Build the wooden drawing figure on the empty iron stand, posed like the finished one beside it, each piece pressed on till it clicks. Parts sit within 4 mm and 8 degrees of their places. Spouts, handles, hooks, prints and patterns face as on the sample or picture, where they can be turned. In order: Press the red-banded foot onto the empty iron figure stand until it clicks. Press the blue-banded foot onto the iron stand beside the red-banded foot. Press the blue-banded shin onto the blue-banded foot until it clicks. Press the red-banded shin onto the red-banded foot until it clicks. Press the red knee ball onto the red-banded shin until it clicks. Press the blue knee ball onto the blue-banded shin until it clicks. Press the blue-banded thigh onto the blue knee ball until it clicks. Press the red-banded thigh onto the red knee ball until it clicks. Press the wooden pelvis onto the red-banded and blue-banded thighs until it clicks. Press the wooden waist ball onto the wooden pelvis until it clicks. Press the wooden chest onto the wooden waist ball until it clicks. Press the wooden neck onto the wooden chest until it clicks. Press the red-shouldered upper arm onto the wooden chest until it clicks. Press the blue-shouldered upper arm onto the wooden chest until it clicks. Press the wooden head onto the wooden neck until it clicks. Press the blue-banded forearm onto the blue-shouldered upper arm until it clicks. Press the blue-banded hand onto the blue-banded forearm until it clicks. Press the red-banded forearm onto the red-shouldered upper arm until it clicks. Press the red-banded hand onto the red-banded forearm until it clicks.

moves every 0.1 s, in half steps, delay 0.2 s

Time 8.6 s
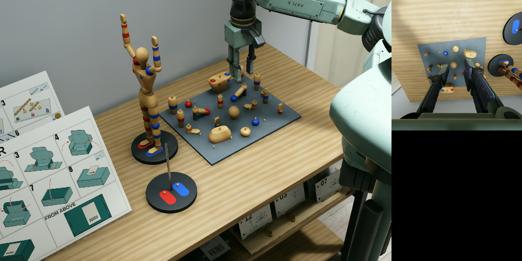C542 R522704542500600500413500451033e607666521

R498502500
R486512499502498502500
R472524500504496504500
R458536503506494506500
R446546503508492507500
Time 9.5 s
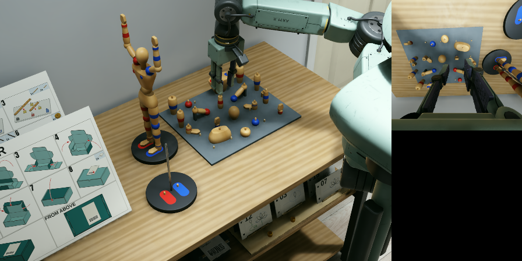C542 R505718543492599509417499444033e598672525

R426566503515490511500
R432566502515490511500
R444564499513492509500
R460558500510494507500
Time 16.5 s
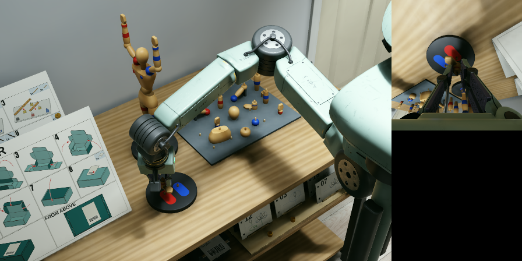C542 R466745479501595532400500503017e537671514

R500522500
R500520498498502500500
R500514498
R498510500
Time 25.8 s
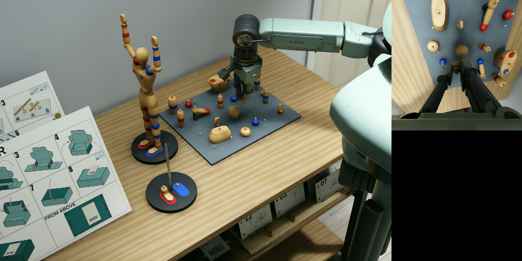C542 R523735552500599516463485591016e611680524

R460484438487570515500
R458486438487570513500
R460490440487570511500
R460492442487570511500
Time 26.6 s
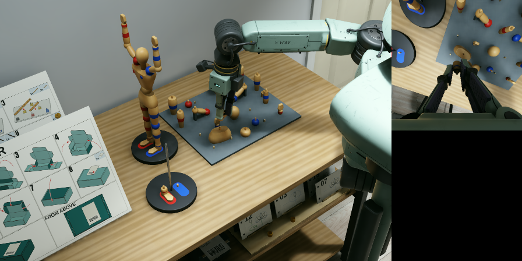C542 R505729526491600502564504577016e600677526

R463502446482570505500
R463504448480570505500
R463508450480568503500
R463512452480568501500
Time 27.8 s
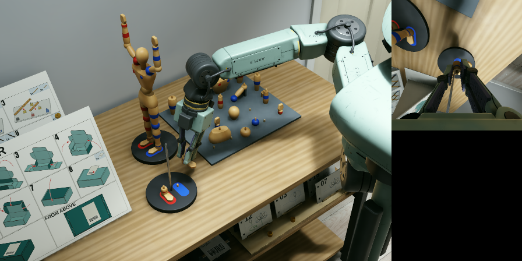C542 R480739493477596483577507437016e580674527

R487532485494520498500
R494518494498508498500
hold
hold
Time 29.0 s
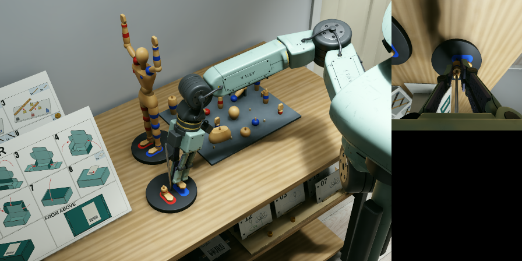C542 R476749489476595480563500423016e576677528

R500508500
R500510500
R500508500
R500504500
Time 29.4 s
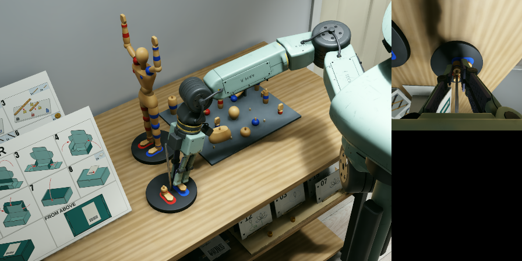C542 R476751489476595480563500423016e576678528

hold
hold
R500508500
R500516498
R500516498
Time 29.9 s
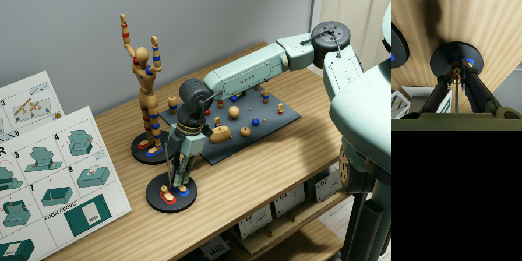C542 R476752489476595480563500423016e575679528

R500516500
R500516500500500498500
R500514500
R500508500
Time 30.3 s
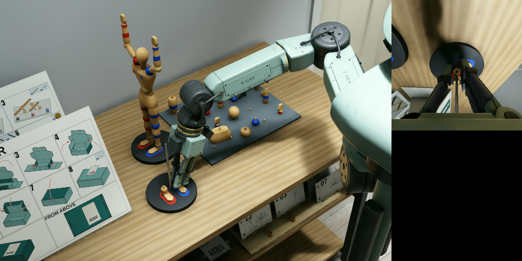C542 R476753489476595480563500423016e575679528

R500502500
R500500500
hold
hold
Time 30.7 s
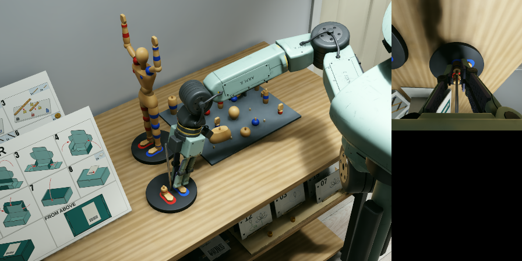C542 R476753489477595480563500423016e575679528

R500500500500500500522
hold
hold
hold
hold
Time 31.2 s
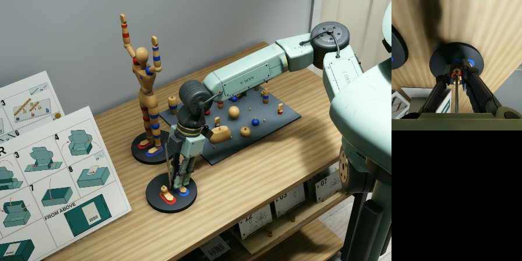C542 R476753489476595480563500423027e575679528

hold
R500490500
R502470502
R511456515
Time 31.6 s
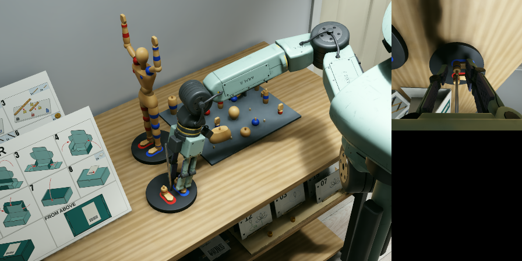C542 R476752489476595480563500423038e575678528

R526452538500502500500
R540456562
R549462577
R555466587500502500500e570506496
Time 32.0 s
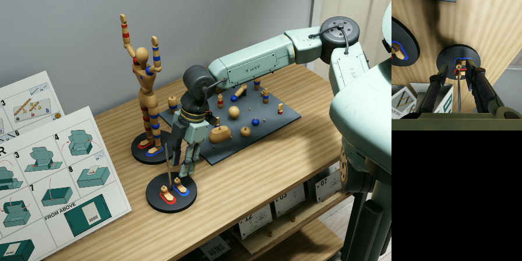C542 R481742497476595481563500422038e584674527

R558470591
R558474589
R556476589
R556476593500502500500
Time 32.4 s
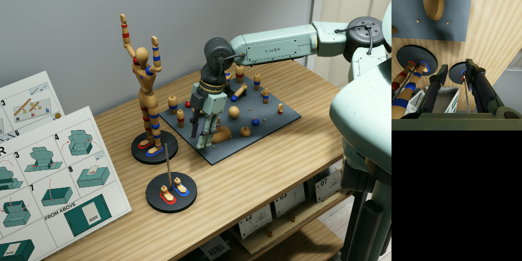C542 R494735516476595481562500421038e599675526

R556480593
R556482593500502498500
R556482595
R554482593502502500500
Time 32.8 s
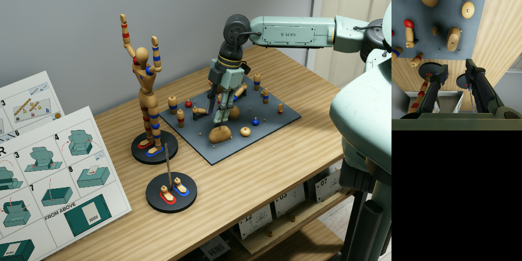C542 R506730536475595481561500421038e608676523

R552486593e512510499
R552488597500502500500e502510502
R550492597500502500500e492506504
R550496599e486510507
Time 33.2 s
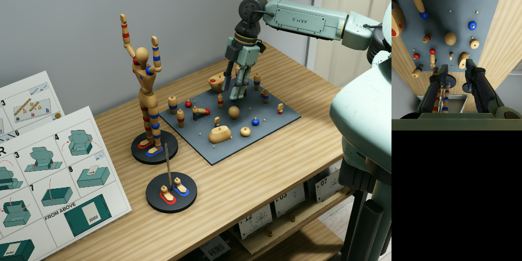C542 R518727557475595481560500420038e611678523

R548502595502504500500
R548512595
R548520595
R544528587502502498500
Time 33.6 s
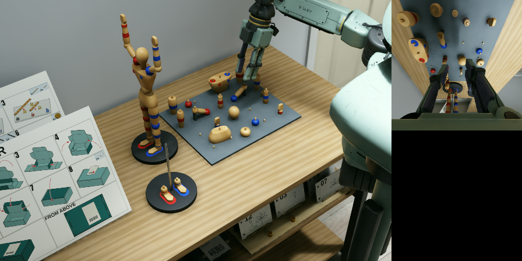C542 R529727578474595481559500419038e607680525

R536536570
R525540551
R514538529
R505528514
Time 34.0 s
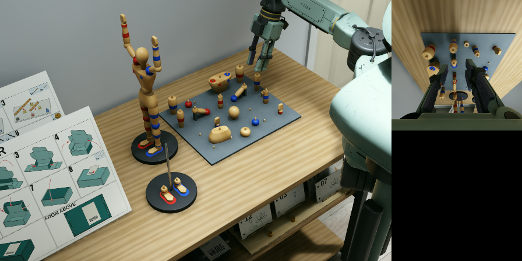C542 R538735594474595481558500419038e599684527

hold
hold
hold
hold
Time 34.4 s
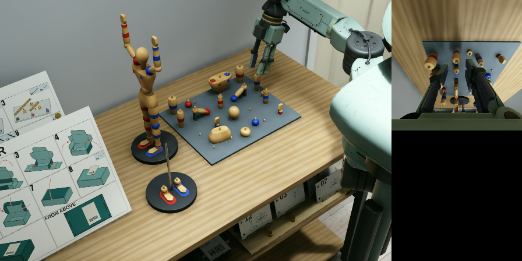C542 R538738595475595482558500418038e598686528

R500518502
R500536502
R500548500
R500548500
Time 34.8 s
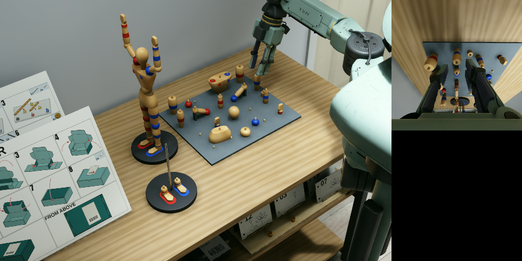C542 R538741596475595482558500418038e598688528

R500538500
R500526500
R500514500
hold
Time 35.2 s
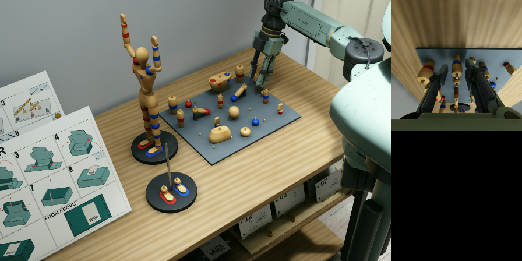C542 R538750596475595482558500418038e598692528

R500500500
hold
R500500500500502500462
hold
hold
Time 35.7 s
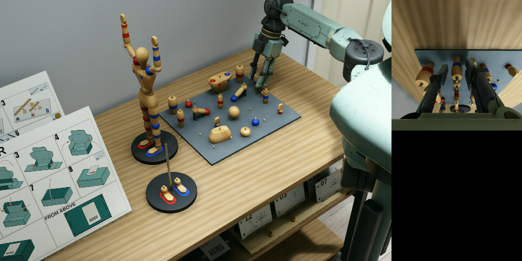C542 R538750596474595482557500418038e599692528

hold
hold
hold
hold
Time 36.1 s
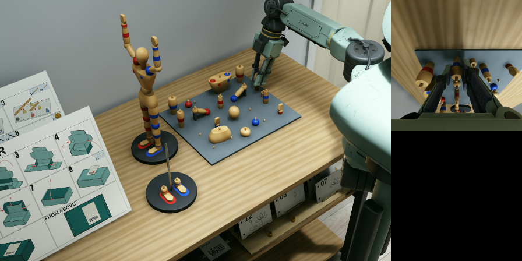C542 R538750596474595482557500418021e599692528

hold
R500498500
R500482500
R498462498
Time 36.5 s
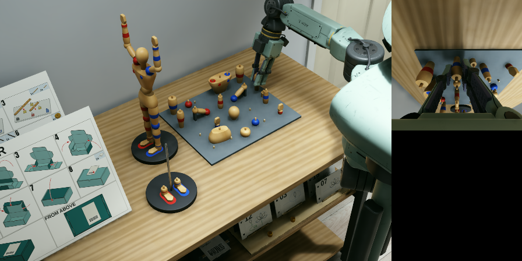C542 R538750596474595482557500418021e599692528

R493446486500498500500
R484440469
R470444444500498500500
R459456424
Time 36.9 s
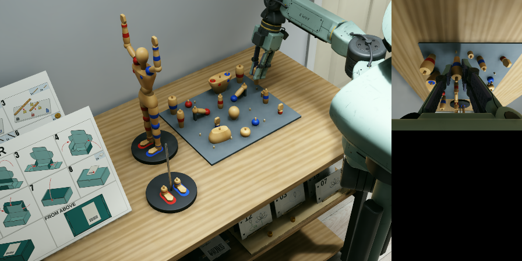C542 R536740592475595483558500418021e601687527

R454466413498498500500
R453474413498498500500
R450480411
R450482411498498502500
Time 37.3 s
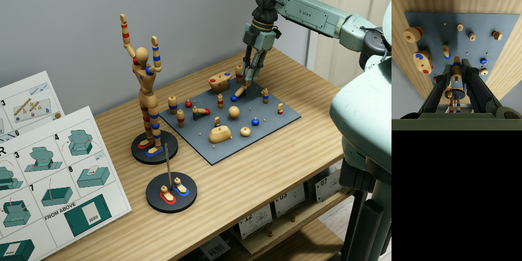C542 R527732575475595483559500419021e609681524

R450484409
R450486407
R448488407498498500500e496490498
R450488411e490490501
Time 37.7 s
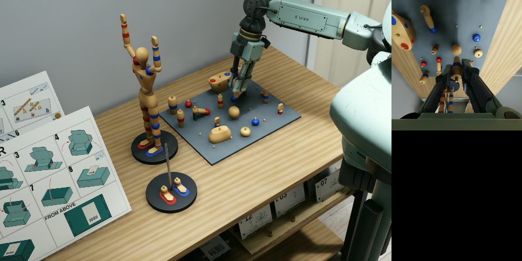C542 R516728555475595482559501419021e611677523

R448490411e482488503
R450492409
R450494411500498500500
R448494411
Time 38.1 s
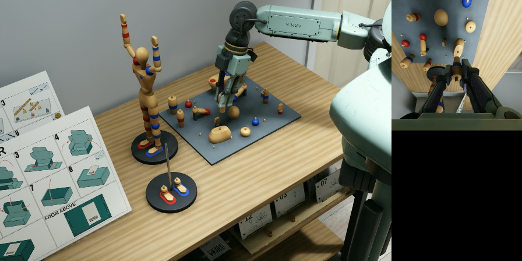C542 R505726535475595482560500420021e608674523

R446498409498498502500
R448502411498498502500
R446506411
R447512415e442490506
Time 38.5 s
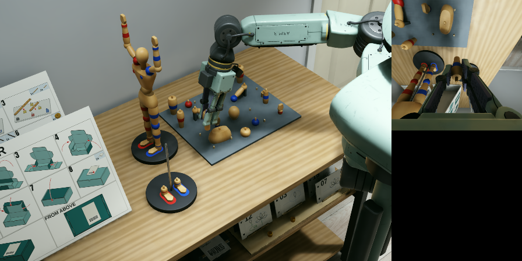C542 R494726515475595481561500421021e599670524

R445518415500498500500e436496506
R445524421e432498504
R452530437
R461532450
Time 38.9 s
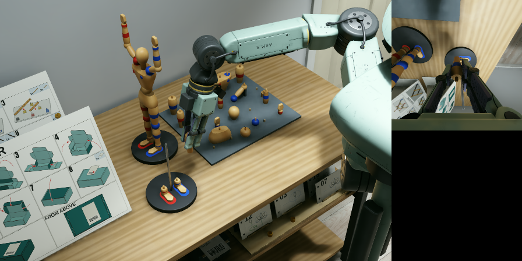C542 R482730496476595481562500421021e585668525

R474530468
R487526483
R496516494
hold
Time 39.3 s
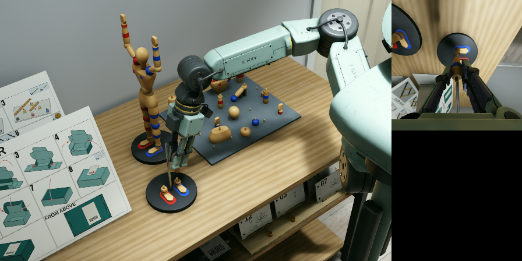C542 R476736489476595481562500421021e577669525

R500500500
hold
R500502500
R500512500
R500520498500498502500
R500518498
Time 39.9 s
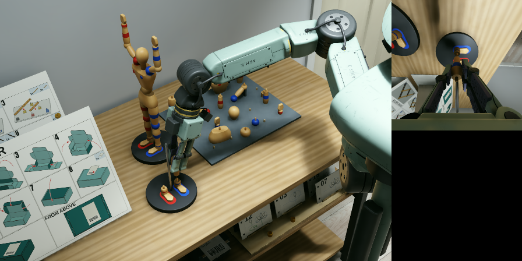C542 R475738488475595481562500421021e576670526

R500510500
R500508502
R500508502
R500506500
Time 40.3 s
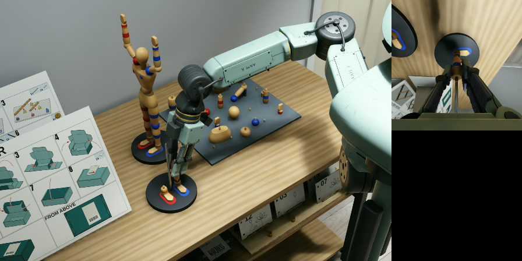C542 R475741488475595481563501422021e576671526

hold
hold
hold
R500508500
R500516500
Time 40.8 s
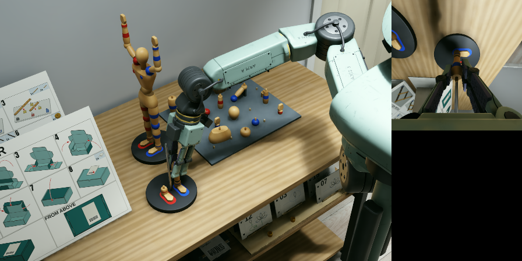C542 R475742488475595481562501422021e576671526

R498516500
R498514500
hold
hold
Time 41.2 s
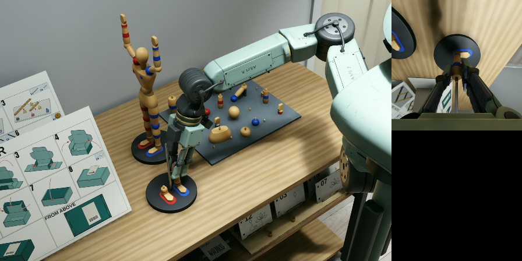C542 R475743488474595481562501422020e576672526

R500508500
R500500500
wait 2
R500500500500500500517
hold
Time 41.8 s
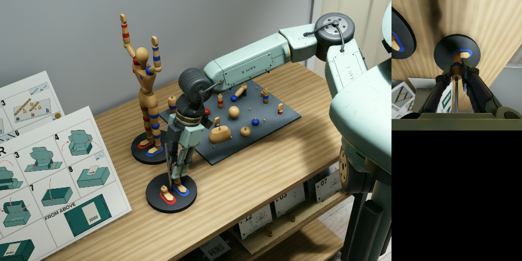C542 R475743488474595481562501422020e576672526

hold
hold
hold
hold
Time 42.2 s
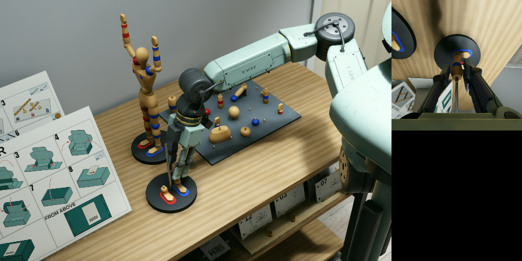C542 R475743488474595481562501422036e576672526

R500496500
R500480500
R502462502
R511446511498496502500
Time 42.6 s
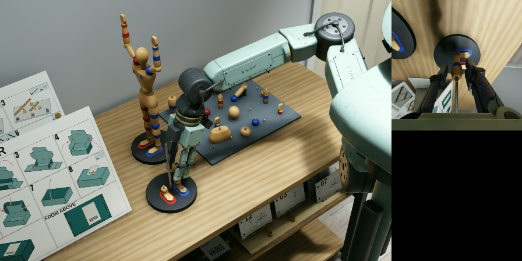C542 R475742488474595481562501422038e577671526

R519438523494494504500e542500501
R537450550493496508500e568522506
R549466573491500511500
R542480590489502511500
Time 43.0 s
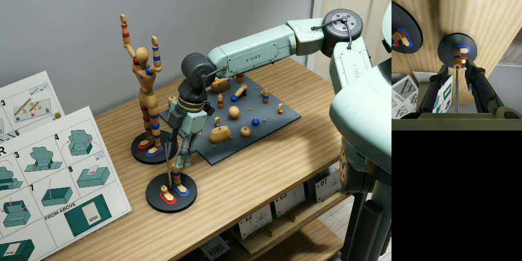C542 R479730492472594478564501424038e586671526

R530486600489504511500
R512494601493504508500
R499500606495504508500
R486506605494504506500
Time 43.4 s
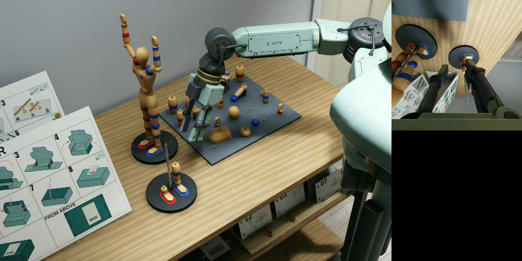C542 R487726512464589472563500422038e599679526

R478512602494504506500
R472520598494504506500
R466526594495504508500
R467534580495504508500
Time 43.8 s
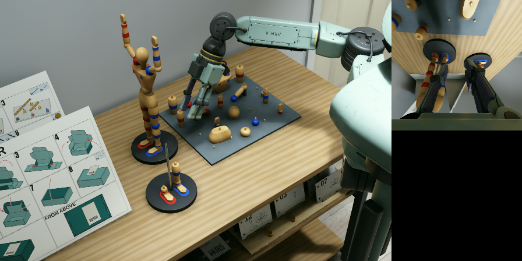C542 R484727535459585468561500421038e594686528

R470538560497504508500
R478536535498504506500
R489532517
R494520506
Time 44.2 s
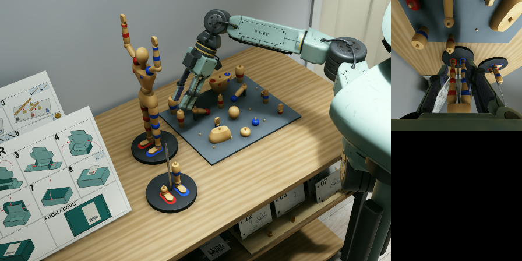C542 R477734551453581465559500419038e585693530

hold
hold
hold
R502518500500502500500
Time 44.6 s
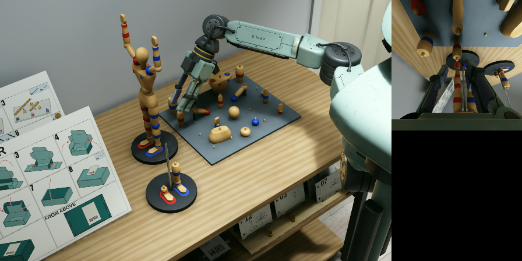C542 R476738552452581466558500419038e585694530

R502536500
R500546500
R500548500e498532500
R500540500
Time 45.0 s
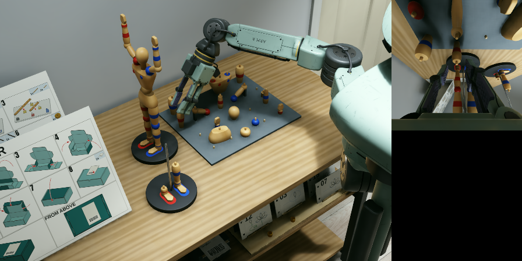C542 R477743552452581466558500418038e585697530

R500528500
R500514500
hold
hold
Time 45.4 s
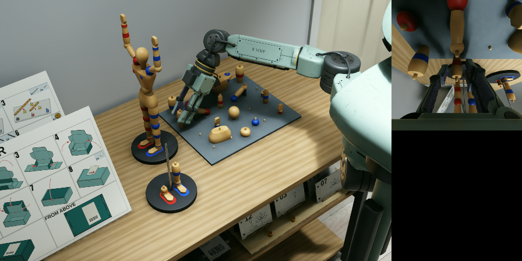C542 R477750552452581466558500418038e585702529

R500500500500500500462
hold
hold
hold
hold
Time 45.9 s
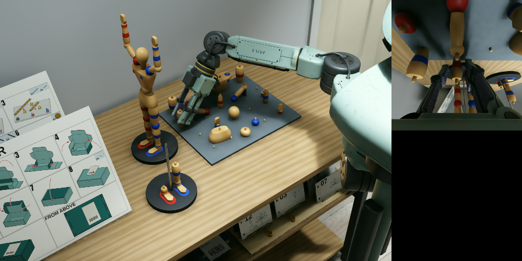C542 R477751552452581466558500418028e585702529

hold
hold
hold
R500496498
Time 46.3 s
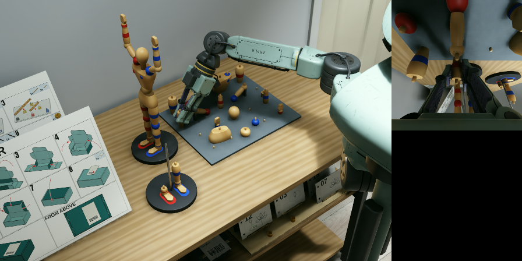C542 R477751552452581466558500418021e585702529

R504480496
R507462490
R515442477
R522430463498500498500
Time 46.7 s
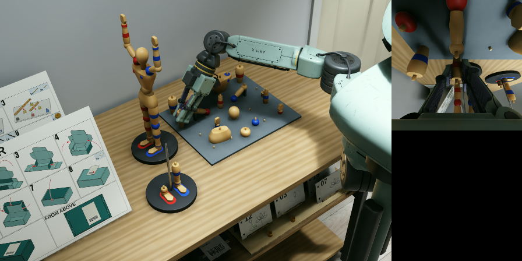C542 R477748551452581466558500418021e587700530

R529424450496498498500
R530420440496496500500
R528418434496496500500
R522422429496496500500
